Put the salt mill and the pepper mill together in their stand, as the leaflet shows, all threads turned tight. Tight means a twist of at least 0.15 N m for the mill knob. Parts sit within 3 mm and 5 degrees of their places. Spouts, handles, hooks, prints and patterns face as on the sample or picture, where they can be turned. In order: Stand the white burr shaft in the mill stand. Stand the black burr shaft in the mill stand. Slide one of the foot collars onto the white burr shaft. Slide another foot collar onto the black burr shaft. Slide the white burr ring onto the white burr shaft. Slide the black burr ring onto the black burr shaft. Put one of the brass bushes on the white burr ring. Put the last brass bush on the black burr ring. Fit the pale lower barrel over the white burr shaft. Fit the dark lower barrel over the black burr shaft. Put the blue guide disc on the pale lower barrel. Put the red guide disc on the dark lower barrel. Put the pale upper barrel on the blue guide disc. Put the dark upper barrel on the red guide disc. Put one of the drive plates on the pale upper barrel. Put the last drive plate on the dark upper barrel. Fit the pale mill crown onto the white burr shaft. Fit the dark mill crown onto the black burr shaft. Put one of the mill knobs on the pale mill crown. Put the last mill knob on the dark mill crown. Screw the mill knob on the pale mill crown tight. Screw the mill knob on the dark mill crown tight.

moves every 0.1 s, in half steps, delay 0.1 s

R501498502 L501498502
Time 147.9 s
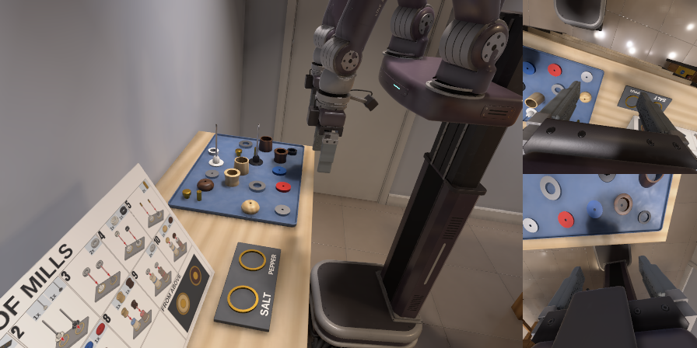C531 R552594500499600500502500600094e576472513 L544590418500600500497500400094e573470428

B503495495
B510484482
B517472468
R496502515 L496496515 B521465461
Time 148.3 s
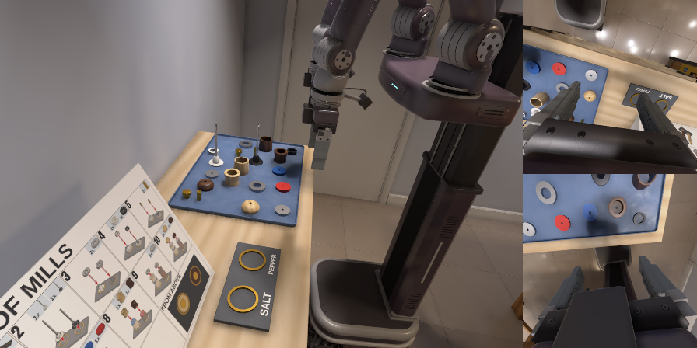C531 R550593505499600501506499600094e575472517 L540590425500600501493501400094e569470432

B520467464
B514477475
hold
hold
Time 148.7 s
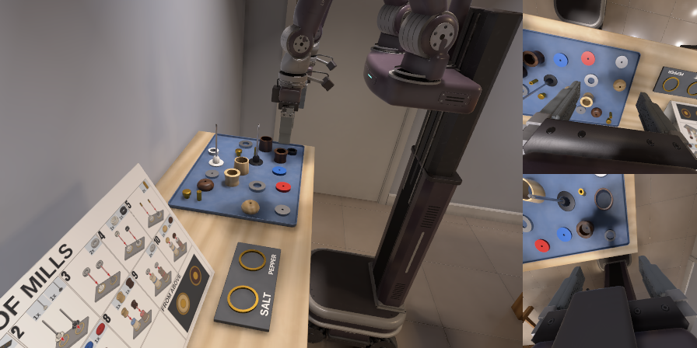C531 R543594531500600499515501599094e570472537 L525590451501600499484499401094e557470453

hold
hold
hold
hold
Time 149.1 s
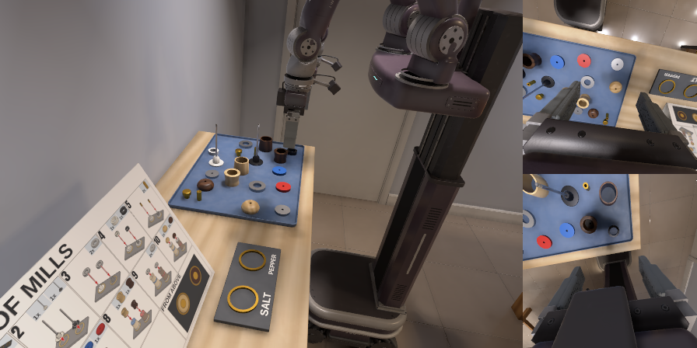C531 R545593525499600500515500599094e571472537 L528590446500600501485501401094e557469453

hold
hold
hold
hold
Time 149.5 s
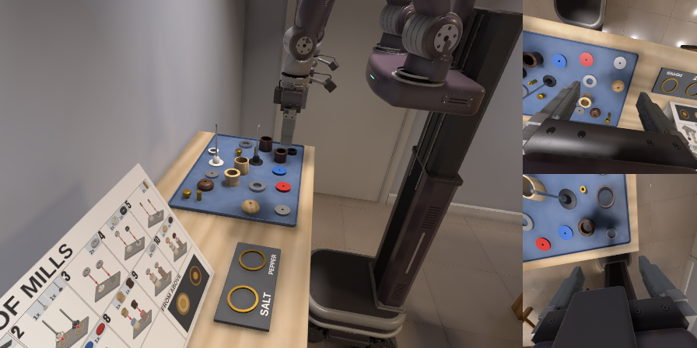C531 R545593527499600500515500599094e571472537 L527590448500600500484500401094e557470453

R503498505 L489500513501486502500
R506500515 L474500529502468506500
R512500523 L461502542504452509500
R518498529 L456504549510440510500
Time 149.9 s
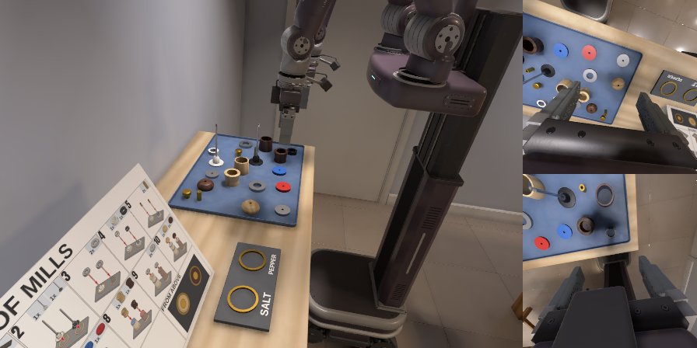C531 R546594529500600500515500599094e571472538 L522590452496600502506502400094e555471456

R526498536 L453504551513436511500
R532498541 L452504549514436510460
R535498549 L452506549516436508460
R536498553 L453506548517438507460
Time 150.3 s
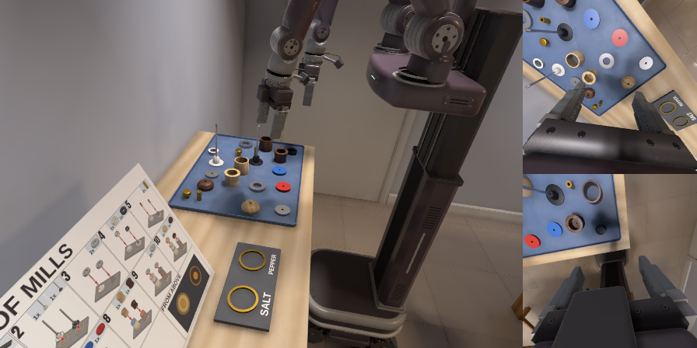C531 R552593538499600500515500599094e572470544 L511592463488599508551513415054e551474460

R537498559 L453508551519440506476
R540498563 L453506548520442503500
R544500565 L455506547521442502500
R545498566 L457508546523442501500
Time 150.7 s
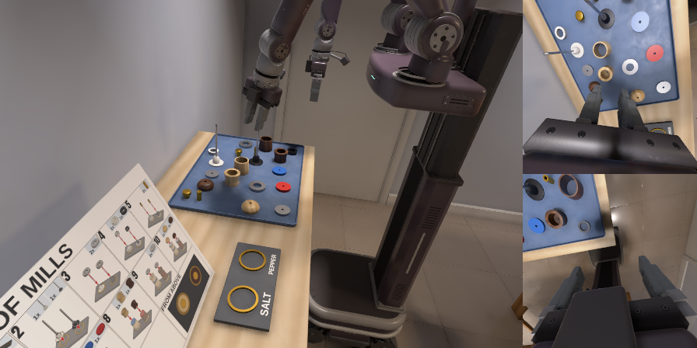C531 R560594551499600500515500599094e573468553 L501594473481597514582524448030e547478464

R545498566e518496553 L457508546524444500500e489516508
R544498565 L457508546524444500500
R543498563 L457508546525444497500
R539496561 L457508543525446494500
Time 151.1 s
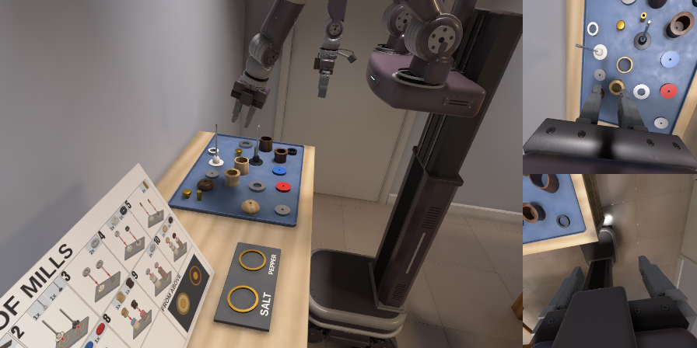C531 R569594565499600500515500599094e577467565 L491597483475594522596527491030e543484468

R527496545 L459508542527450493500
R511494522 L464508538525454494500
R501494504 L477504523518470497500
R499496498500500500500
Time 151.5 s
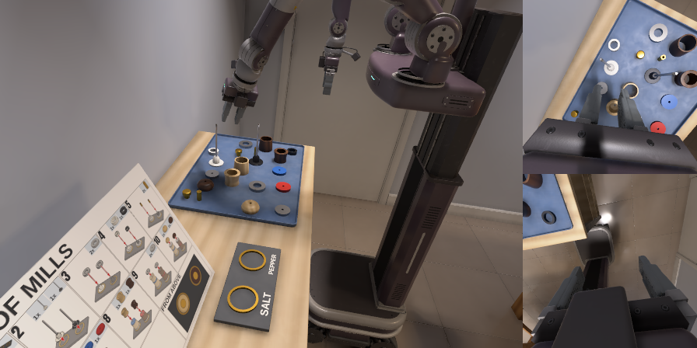C531 R573594572499600500515500599094e581467569 L484599491472591529594521526030e540489470

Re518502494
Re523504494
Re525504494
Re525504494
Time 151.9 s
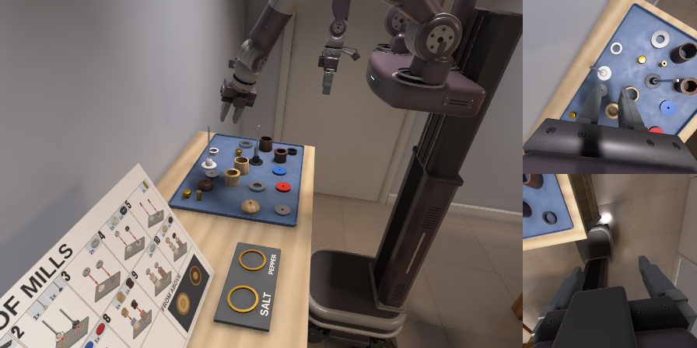C531 R573594571499600500515500599094e581467569 L484599491472591530594521526030e540489470

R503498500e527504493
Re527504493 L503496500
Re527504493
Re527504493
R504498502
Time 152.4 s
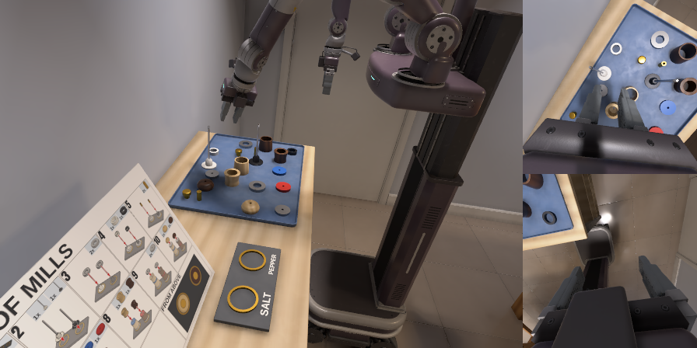C531 R572593571499600500515500599094e581467569 L484598491471591530594521526030e540489470

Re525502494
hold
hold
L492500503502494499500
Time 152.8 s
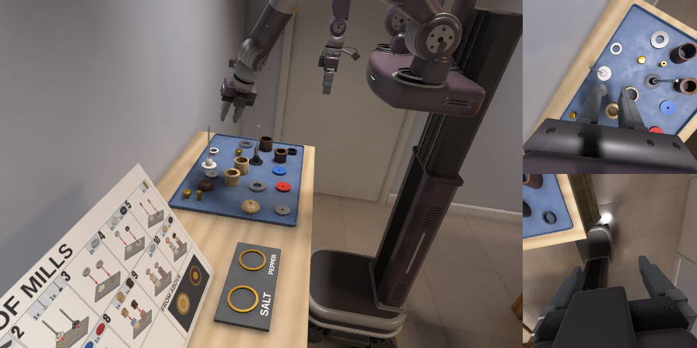C531 R573593572499600500515500599094e580467570 L484598491471591530594521526030e540489470

L483502507505486497500
L477504509509478496500
R502498499 L477504509512474496500
L477506509514470495500
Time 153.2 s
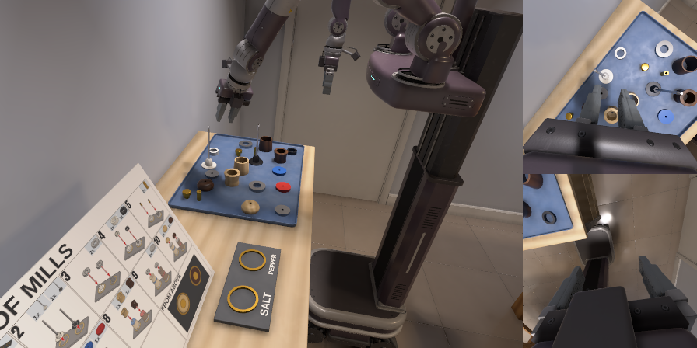C531 R573593572499600500515500599094e580467570 L479599493470590531590516541030e538492470

L479506508514470495500
L479506508512472496500
L477506509512472496500
L477506509514472495500
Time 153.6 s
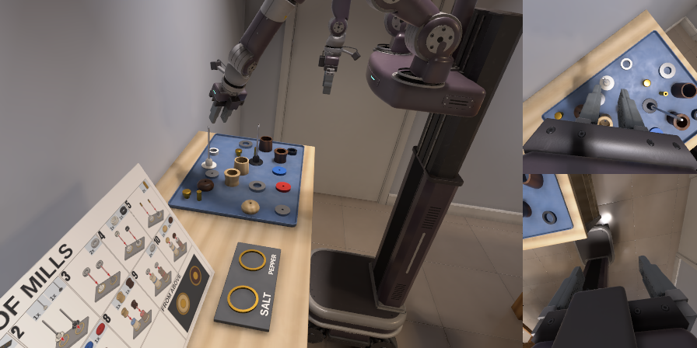C531 R573593572499600500515500599094e580467570 L474601495467589533579507561030e536496471

L476502507514472495500
L477502506509480496500
L479500508506488498500
L489500505
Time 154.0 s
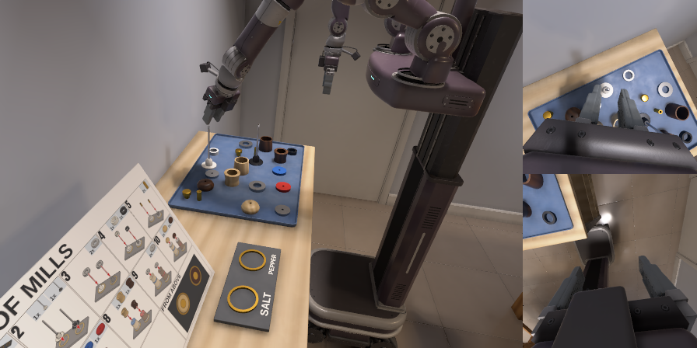C531 R573593572499600500515500599094e580467570 L469602496465587534570500572030e535499471

hold
hold
L502514499
L504534499501498502500
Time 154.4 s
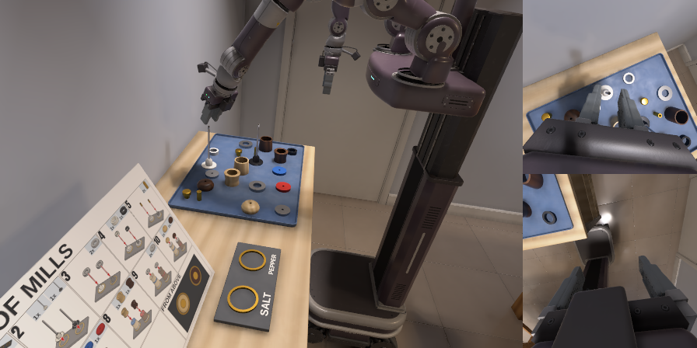C531 R573593572499600500515500599094e580467570 L468604497464587534569500573030e534501472

L504566499
L502588499
L502600499
L502594499
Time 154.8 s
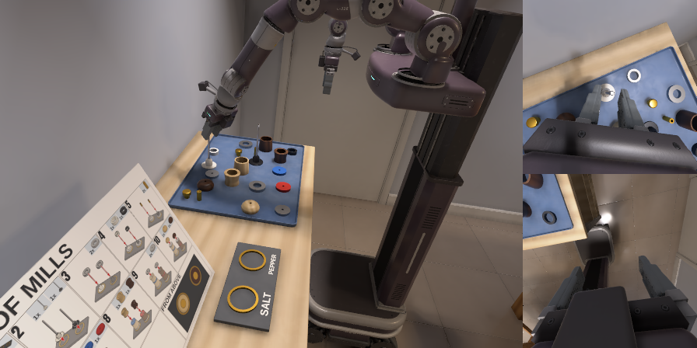C531 R573593572499600500515500599094e580467570 L468621497464587534568499573030e531516472

L504576499
L503552498
L502528499
L502512499
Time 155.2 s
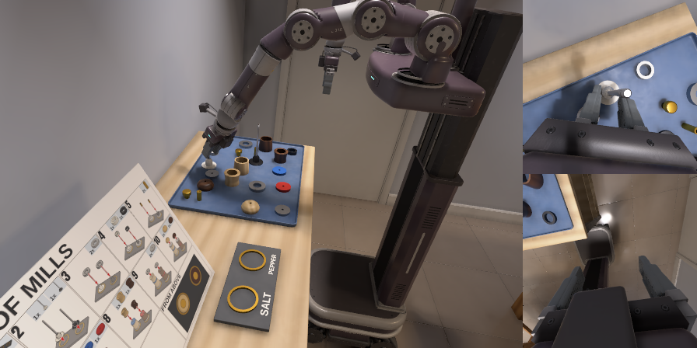C531 R573593572499600500515500599094e581467570 L468634497464587534568499573030e531529472

hold
hold
hold
L503498500500500500470
hold
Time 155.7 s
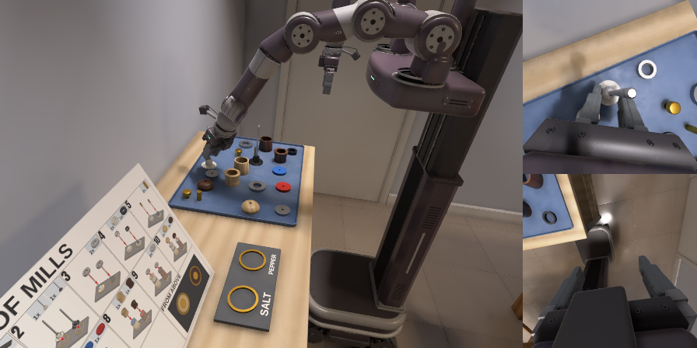C531 R573593572499600500515500599094e580467570 L468635497464587534568500573030e531529472

L503500500
hold
hold
hold
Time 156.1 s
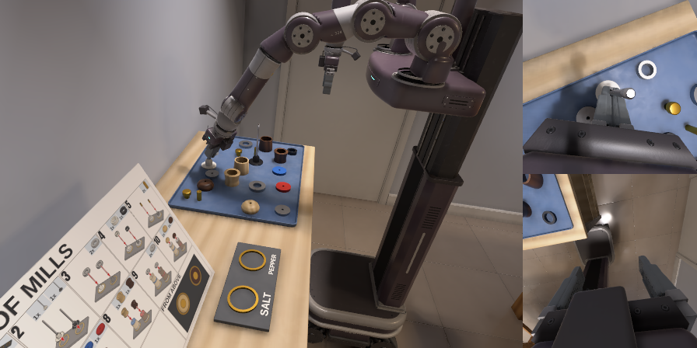C531 R573593572499600500515500599094e580467570 L468635497464587534568500573005e531529472

hold
L504482499
L505462497
L506430491
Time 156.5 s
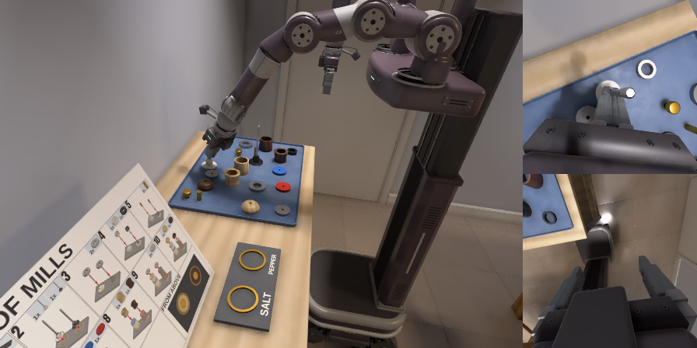C531 R573593572499600500515500599094e580467570 L468633497464587534568499573004e531526472

L514408482501498502500
L526404464500492500500
L539416445500488500500
L548440426500482500500
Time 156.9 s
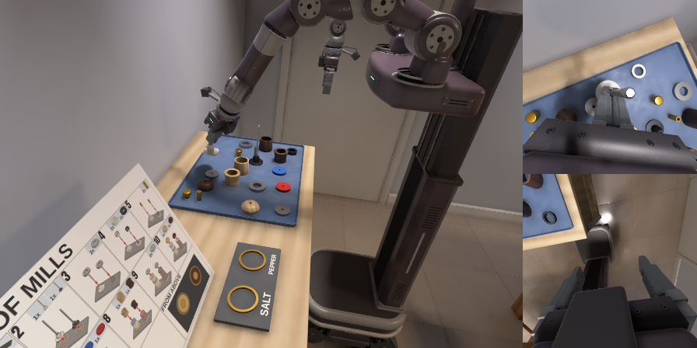C531 R573593572499600500515500599094e580467570 L471617492462586533566500575005e533510469

L553464413499478498500
L555484404499476498500
L554498400500476500500
L551510400500476500500
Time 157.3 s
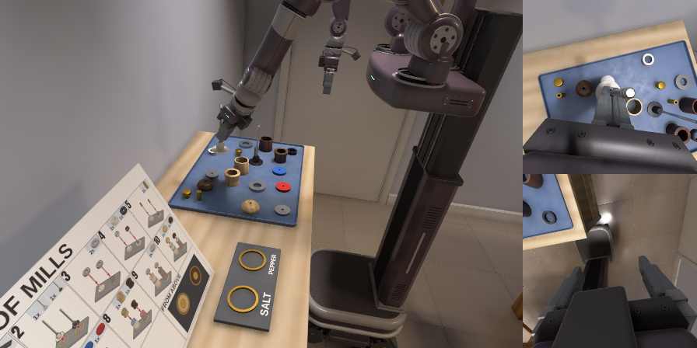C531 R573593572499600500515500599094e580467570 L482608472457586526552500586005e543498457

L547516397499474498500
L543520398499474498500
L540522395500474500500e518514443
L536522396500476500500
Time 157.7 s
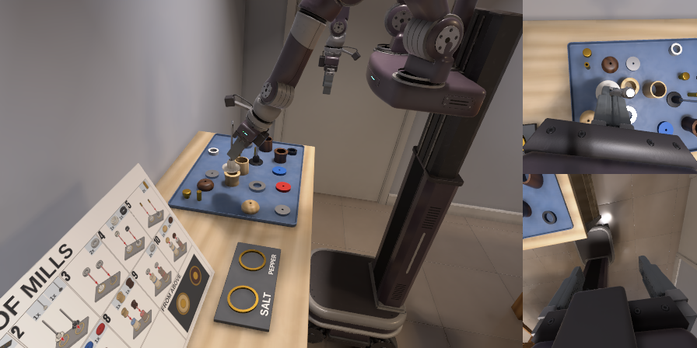C531 R573593571499600500515500599094e580467570 L491612453454587519537500593005e548500449

L535524394500476500500
L531524392500474500500
L529522393497474500500
L526520393497474500500
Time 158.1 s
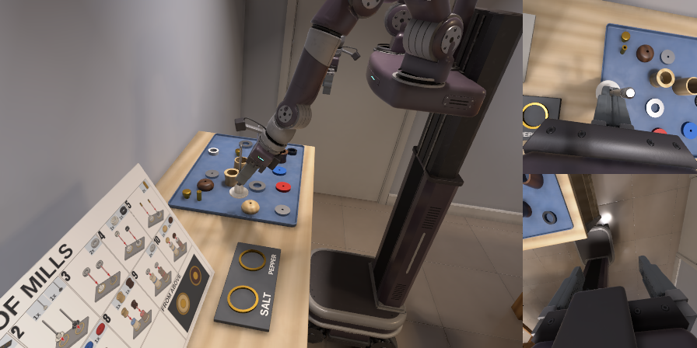C531 R573593571499600500515500599094e580467570 L498618427451586510518499598005e553505432

L522520390498474501500
L519518388498476501500
L517518387500476500500
L514514389500474500500
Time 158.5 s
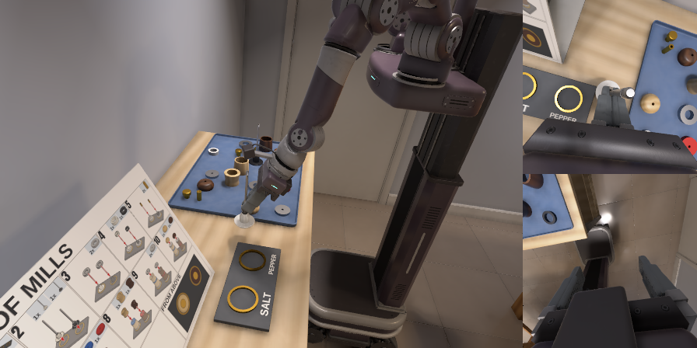C531 R573593571499600500515500599094e580467570 L502622406450586502502499600005e556510423

L511512389497474500500
L507510387497478500500
L503506387498484501500
L499502395498490501500
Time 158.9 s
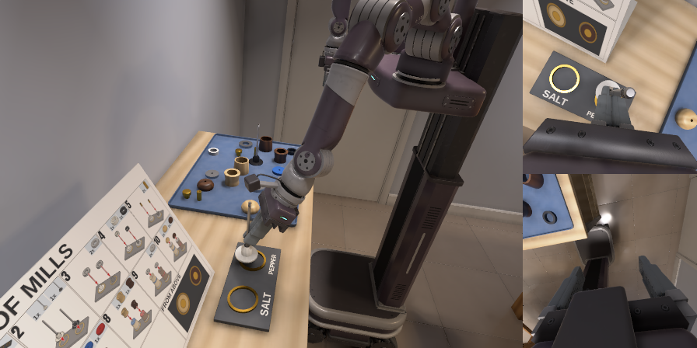C531 R573593571499600500515500599094e580467570 L504626379451587493484498599005e558518408

L498500408
L498498432
L500496458
L500494480
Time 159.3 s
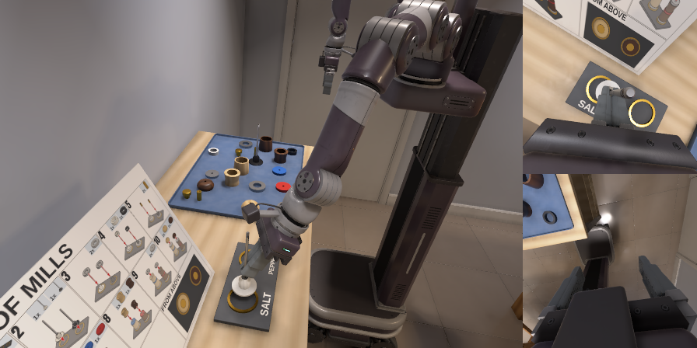C531 R573593571499600500515500599094e580467570 L504627362451587492481499598005e561524402

hold
hold
hold
hold
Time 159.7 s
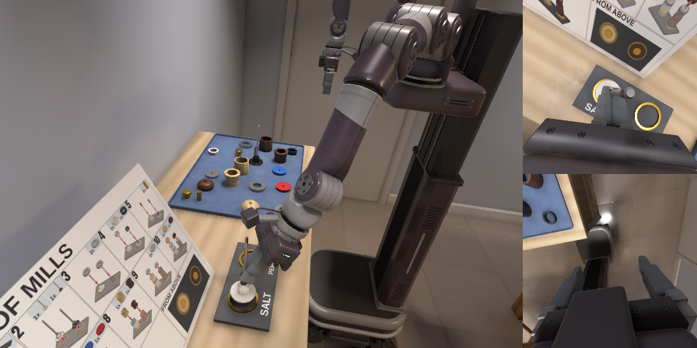C531 R573593571499600500515500599094e580467570 L504627361451587491481499598005e561524401

hold
L502496503
L501496504
hold
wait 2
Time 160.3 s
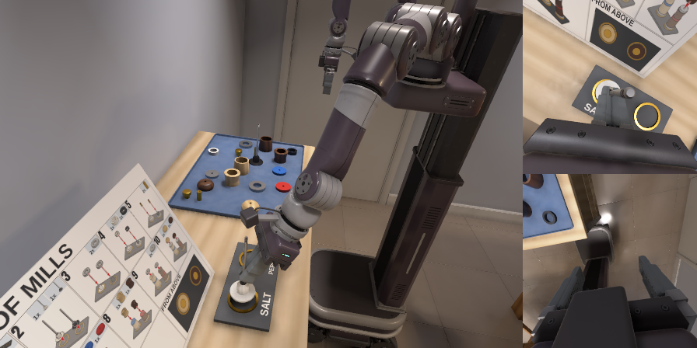C531 R573593571499600500515500599094e580467570 L503627361451587491481499598005e561524401

L504510499
L506524498498500501500
L503524498
L503518500
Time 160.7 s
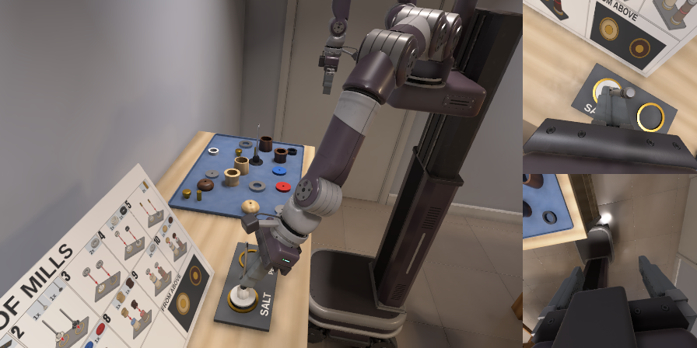C531 R573593571499600500515500599094e580467570 L504631360451587491481499598005e561527401

hold
hold
hold
hold
L503498500500500500519
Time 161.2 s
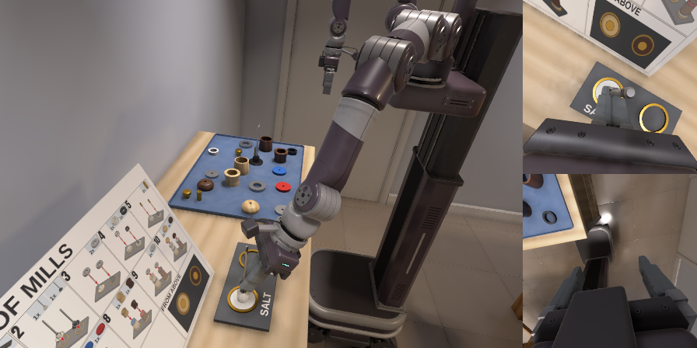C531 R573593571499600500515500599094e580467570 L504632360451586491481500598005e561530401

hold
hold
hold
L511492505
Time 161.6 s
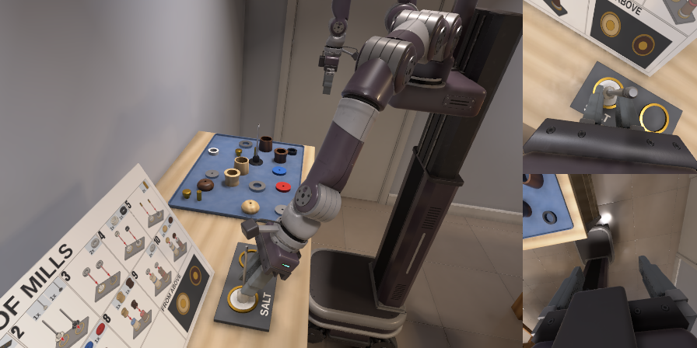C531 R573593571499600500515500599094e580467570 L504633360451587491481500598024e561530401

L523484508
L544470517
L568454530
L579444545500502500500
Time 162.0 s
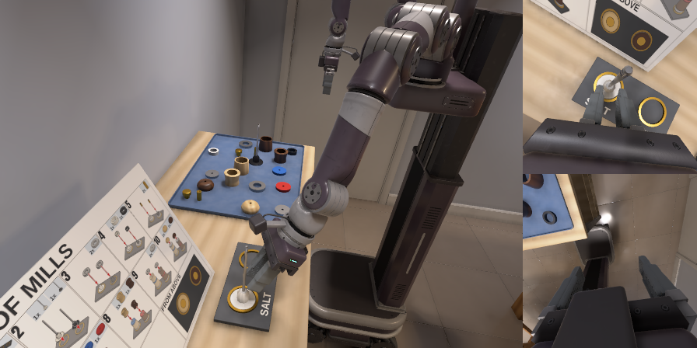C531 R572593571499600500515500599094e580467570 L510628362450586490480500598024e565519401

L576440561502508499500
L564440579502516499500
L546444595502524499500
L530452604502530499500
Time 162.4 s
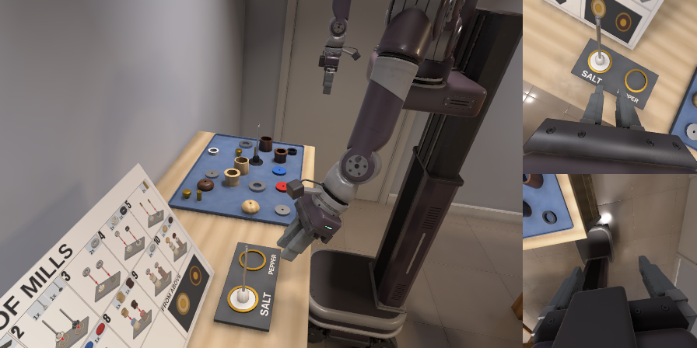C531 R573593571499600500515500599094e580467570 L524617374450586493486500599024e571506404

L515458610503532500500
L503464614503534500500
L496468618502534499500
L491474617502534499500
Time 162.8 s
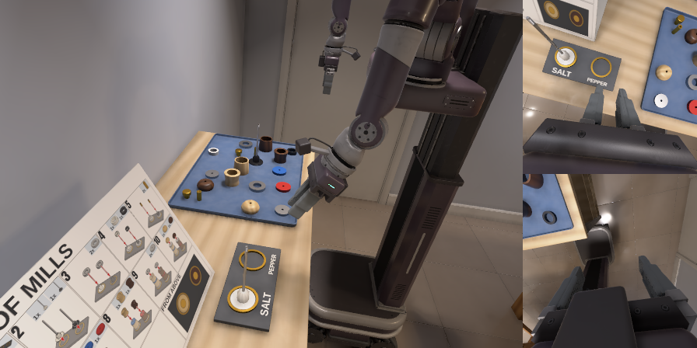C531 R573593571499600500515500599094e580467570 L527607399450586505511501599024e571491417

L487478620503536500500e476472549
L483480618503534500500e472476550
L481482617501534502500e471480555
L480486620501534502506
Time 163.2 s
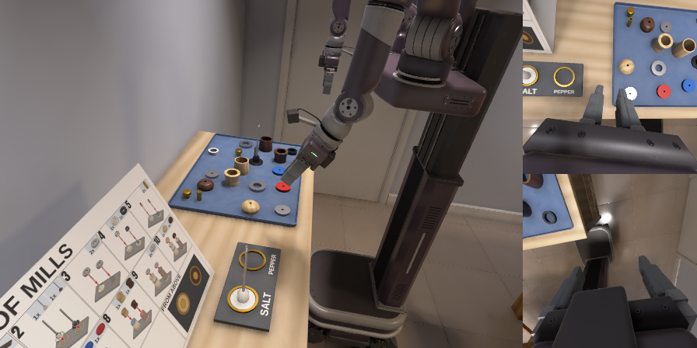C531 R573593571499600500515500599094e580467570 L524603421452586516532500595024e568487425

L479490618502534499500
L479492616502534499500
L479492616503534500500
L479492616501534502500
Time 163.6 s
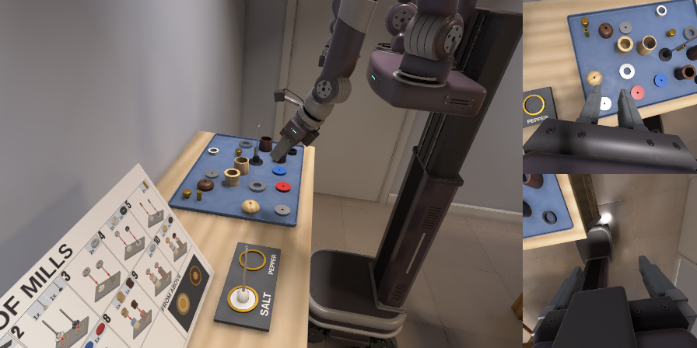C531 R573593571499600500515500599094e580467570 L520601446458587527555500584030e561484439

L481494617501536502500
L481496614503534500500
L479498616503534500500
L481500617501530502500
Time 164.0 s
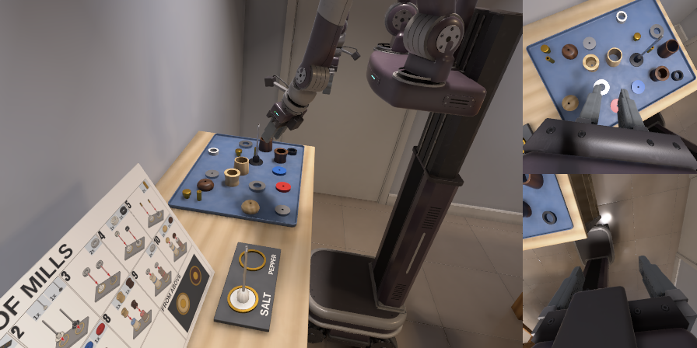C531 R573593571499600500515500599094e580467570 L515600470466587536574500568030e555484453

L482500616501526502500
L485500609501518502500
L484502602503510500500
L487502581
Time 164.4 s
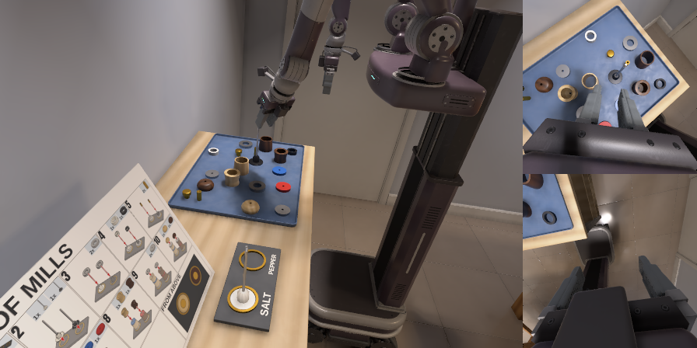C531 R573593572499600500515500599094e580467570 L511601497473587542585501552030e551487471

L492500557
L498498531500500500500
L501498512
hold
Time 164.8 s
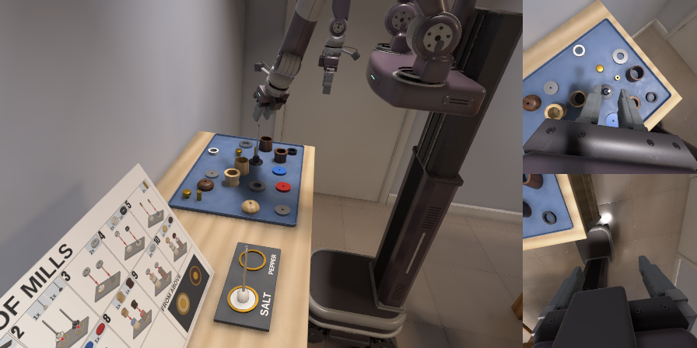C531 R573593572499600500515500599094e580467570 L509602508474587543586500552030e550488477

hold
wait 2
L500500497
hold
hold
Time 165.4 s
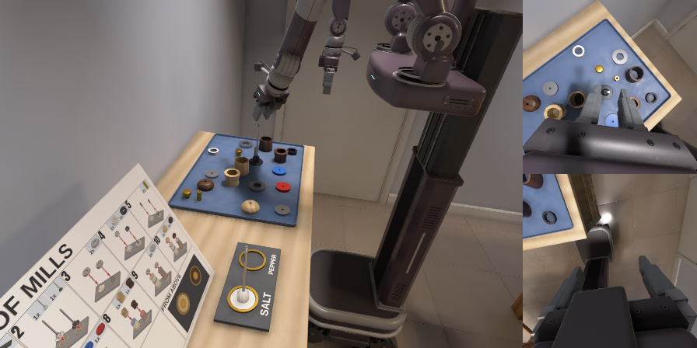C531 R573593572499600500515500599094e580467570 L509602508474587543586500552030e550488477

hold
L502514499
L500536500501500502500
L500568500
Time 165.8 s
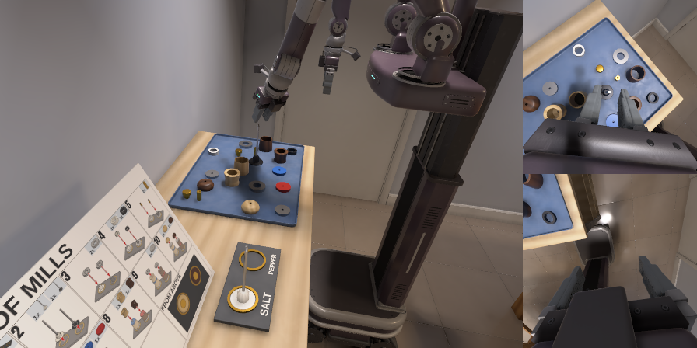C531 R573593572499600500515500599094e580467570 L509604508474586543586500552030e550489477

L499590498
L499602498500498500500
L502598499
L503576498
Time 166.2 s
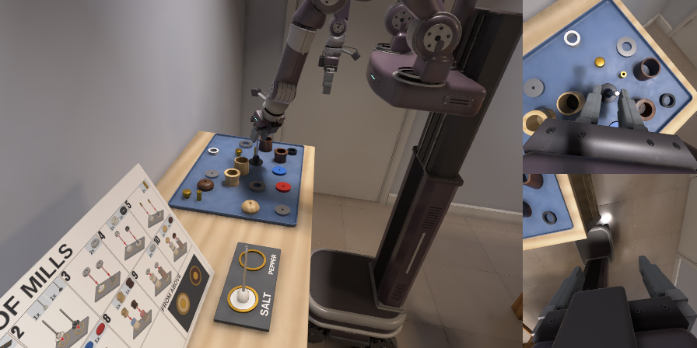C531 R572593572499600500515500599094e580467570 L508626508474586543585500552030e545511478

L503552498e490550503
L502528499
L502512499
hold
